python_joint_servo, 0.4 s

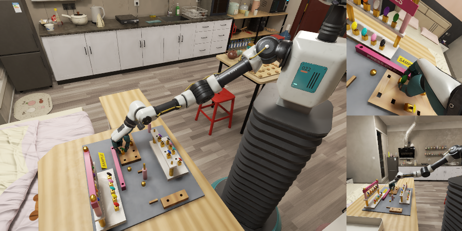R joints 31 38 47 35 -47 8, 523 -604 48, 9 13 -99, 85 -53 1, 3, tips 15 33 124, 17 59 126, 7 44 70, -10 40 62, -21 40 56. Torso joints 452. Base. Camera 949 -52 801, -66 -42 -62, -56 82 5
arm.servo_j([0.542, 0.663, 0.818, 0.620, -0.818, 0.144])
arm.gripper.move(0.003)
arm.move_thumb(0.015, 0.033, 0.124)
arm.move_index(0.017, 0.059, 0.126)
arm.move_middle(0.007, 0.044, 0.070)
arm.move_ring(-0.010, 0.040, 0.062)
arm.move_little(-0.021, 0.040, 0.056)
torso.move(0.452)
base.move(0.000, 0.000, 0.000)

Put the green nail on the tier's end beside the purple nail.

arm.servo_j([0.526, 0.670, 0.849, 0.620, -0.833, 0.161])
arm.gripper.move(0.000)
arm.move_thumb(0.016, 0.045, 0.120)
arm.move_index(0.018, 0.045, 0.121)
arm.move_middle(0.007, 0.044, 0.065)
arm.move_ring(-0.010, 0.041, 0.057)
arm.move_little(-0.021, 0.041, 0.052)
